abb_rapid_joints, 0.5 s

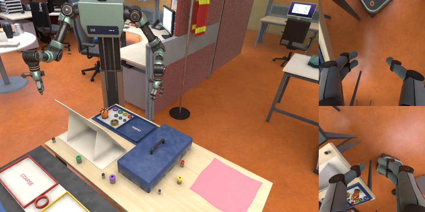R joints 24 21 88 21 -112 156, 523 -366 228, 0 0 -100, -92 -39 0, 29, tips 0 -24 146, 12 22 147, -12 22 147. L joints -10 34 99 34 -87 -35, 369 406 92, 0 0 -100, -76 65 0, 66, tips 0 42 145, 12 -41 147, -12 -40 147. Torso joints 932. Base. Camera 1822 300 966, -83 7 -55, 6 100 4
T_ROB_R: MoveAbsJ [23.9,20.9,88.3,20.7,-112.2,156.1], vmax, fine, tool0;
T_ROB_R: g_MoveTo 28.6;
T_ROB_R: Set_thumb [0.0,-23.8,145.6];
T_ROB_R: Set_index [11.5,21.9,146.8];
T_ROB_R: Set_middle [-11.5,21.9,146.8];
T_ROB_L: MoveAbsJ [-10.2,34.3,99.3,33.6,-87.3,-35.0], vmax, fine, tool0;
T_ROB_L: g_MoveTo 65.9;
T_ROB_L: Set_thumb [0.0,42.5,145.3];
T_ROB_L: Set_index [11.5,-40.5,146.6];
T_ROB_L: Set_middle [-11.5,-40.5,146.6];
Set_torso [931.9];
Set_base [0.0,0.0,0.0];

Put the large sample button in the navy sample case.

T_ROB_R: MoveAbsJ [23.8,20.8,88.4,20.6,-112.2,156.2], vmax, fine, tool0;
T_ROB_R: g_MoveTo 28.8;
T_ROB_R: Set_thumb [0.0,-23.6,145.8];
T_ROB_R: Set_index [11.5,22.2,146.9];
T_ROB_R: Set_middle [-11.5,22.2,146.9];
T_ROB_L: MoveAbsJ [-10.2,34.4,99.2,33.6,-87.2,-35.0], vmax, fine, tool0;
T_ROB_L: g_MoveTo 66.1;
T_ROB_L: Set_thumb [0.0,42.4,145.3];
T_ROB_L: Set_index [11.5,-40.9,146.6];
T_ROB_L: Set_middle [-11.5,-40.8,146.7];
Set_base [57.5,-88.5,13.9];
